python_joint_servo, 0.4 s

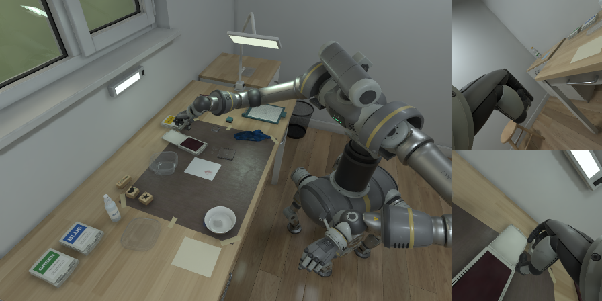R joints 76 47 -29 84 17 -86 62, 770 -453 81, 8 -9 -99, 63 -77 12, 16, tips 14 20 90, 14 59 91, 5 36 62, -8 34 55, -18 33 50. L joints 68 87 -62 130 -7 -52 97, 643 366 97, 51 11 -85, -84 -14 -53, 0, tips 18 -37 67, 15 -40 104, 5 -36 62, -8 -33 56, -19 -32 50. Torso joints 122. Camera 987 614 874, -29 -69 -66, -92 39 0
right.servo_j([1.321, 0.818, -0.509, 1.474, 0.295, -1.504, 1.077])
right.gripper.move(0.016)
right.move_thumb(0.014, 0.020, 0.090)
right.move_index(0.014, 0.059, 0.091)
right.move_middle(0.005, 0.036, 0.062)
right.move_ring(-0.008, 0.034, 0.055)
right.move_little(-0.018, 0.033, 0.050)
left.servo_j([1.193, 1.526, -1.087, 2.261, -0.123, -0.912, 1.690])
left.gripper.move(0.000)
left.move_thumb(0.018, -0.037, 0.067)
left.move_index(0.015, -0.040, 0.104)
left.move_middle(0.005, -0.036, 0.062)
left.move_ring(-0.008, -0.033, 0.056)
left.move_little(-0.019, -0.032, 0.050)
torso.move(0.122)

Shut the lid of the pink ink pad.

right.servo_j([1.454, 0.725, -0.538, 1.101, 0.214, -1.296, 1.008])
right.move_thumb(0.014, 0.019, 0.090)
left.move_thumb(0.017, -0.038, 0.067)
left.move_index(0.014, -0.040, 0.105)
